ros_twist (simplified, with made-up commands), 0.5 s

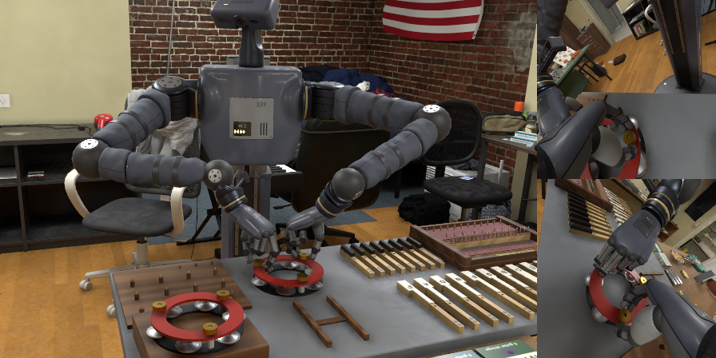R 452 1 48, 0 -2 -100, 49 87 -1, 27, tips 15 25 125, 24 67 125, 6 67 125, -10 42 56, -22 42 52. L 412 117 47, 0 1 -100, 50 87 1, 27, tips 14 -26 124, 23 -67 125, 7 -68 125, -10 -42 57, -22 -41 52. Base. Camera 1655 -98 584, -96 9 -27, 9 100 3

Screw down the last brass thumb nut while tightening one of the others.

right_twist: {linear: {x: 0.000, y: 0.001, z: 0.000}, angular: {x: 0.01, y: 0.01, z: 1.31}}
right_gripper: {position: 0.028}
right_thumb: {thumb_x: 0.000, thumb_y: 0.000, thumb_z: 0.000}
right_index: {index_x: 0.000, index_y: 0.002, index_z: 0.000}
right_middle: {middle_x: 0.002, middle_y: 0.001, middle_z: 0.001}
right_ring: {ring_x: 0.001, ring_y: -0.006, ring_z: 0.014}
right_little: {little_x: 0.002, little_y: -0.004, little_z: 0.010}
left_twist: {linear: {x: 0.001, y: 0.001, z: -0.001}, angular: {x: 0.00, y: -0.01, z: 1.31}}
left_gripper: {position: 0.027}
left_thumb: {thumb_x: 0.000, thumb_y: 0.000, thumb_z: 0.000}
left_index: {index_x: 0.000, index_y: -0.002, index_z: 0.002}
left_middle: {middle_x: 0.000, middle_y: 0.000, middle_z: 0.000}
left_ring: {ring_x: 0.000, ring_y: 0.002, ring_z: 0.013}
left_little: {little_x: 0.001, little_y: 0.002, little_z: 0.009}
cmd_vel: {linear: {x: 0.000, y: 0.000}, angular: {z: 0.000}}
